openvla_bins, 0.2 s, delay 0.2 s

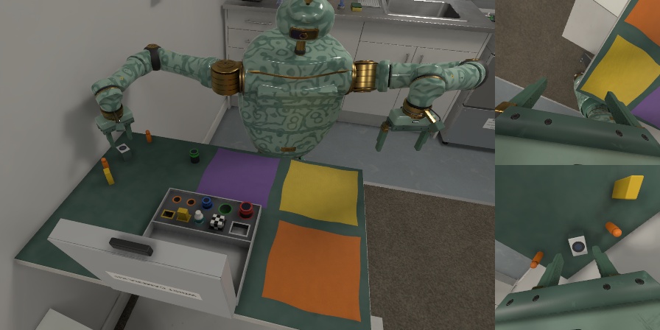R -458 -91 1120, -10 65 76, -72 47 -50, 56. L 453 -56 928, -1 73 68, -100 2 -4, 110. Base. Camera 798, 1 -73 -69

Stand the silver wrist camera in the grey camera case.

128 131 130 128 128 128 129 128 128 128 128 128 128 255 128 128 128
